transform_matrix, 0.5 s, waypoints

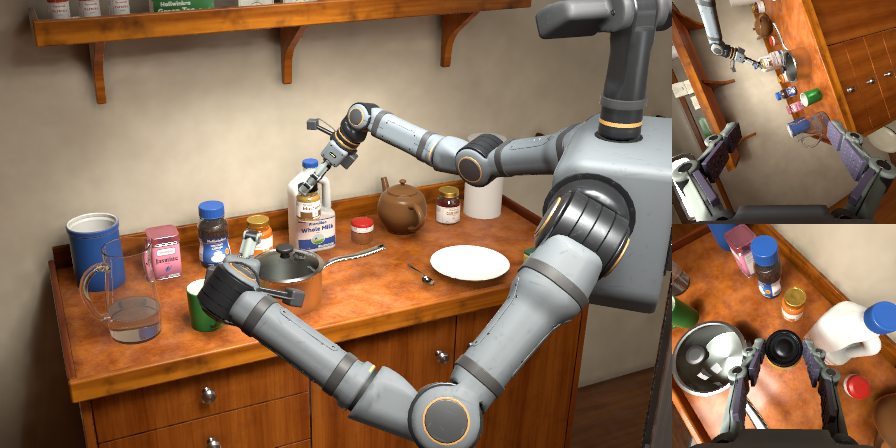R 772 -436 233, 61 4 -79, 7 -100 0, 49. L 584 221 336, 37 -85 -36, 7 41 -91, 106. Camera 4 1212 925, 36 -84 -40, -92 -39 -1
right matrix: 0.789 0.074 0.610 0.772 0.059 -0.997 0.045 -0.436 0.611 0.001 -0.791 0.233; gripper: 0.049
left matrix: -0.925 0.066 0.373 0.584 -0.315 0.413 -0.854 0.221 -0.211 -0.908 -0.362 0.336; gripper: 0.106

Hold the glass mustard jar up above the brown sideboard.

right matrix: 0.788 0.075 0.611 0.771 0.059 -0.997 0.046 -0.436 0.613 0.000 -0.790 0.234; gripper: 0.040
left matrix: -0.564 -0.720 0.404 0.627 -0.368 -0.219 -0.904 0.105 0.739 -0.658 -0.141 0.201
